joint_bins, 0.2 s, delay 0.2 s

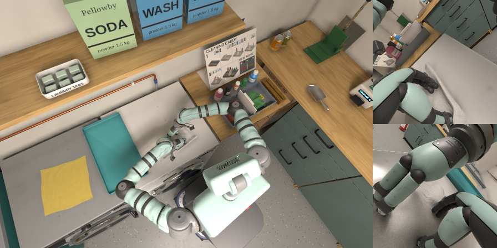R joints 78 43 -76 90 118 -56 -25, 492 -18 14, 0 2 -100, -2 100 2, 50, tips 13 8 104, 18 70 105, 3 70 105. L joints 74 43 -73 107 96 -54 1, 415 -19 14, 0 -3 -100, -2 100 -3, 50, tips 13 -8 104, 18 -70 105, 4 -71 105. Torso joints 226. Base. Camera 133 211 1234, 29 -27 -92, -60 -80 4

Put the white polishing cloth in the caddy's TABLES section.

128 128 128 128 128 128 128 158 128 128 128 128 128 128 128 128 128 128 128 128 128 129 128 127 158 128 128 128 128 128 128 128 128 128 128 128 128 128
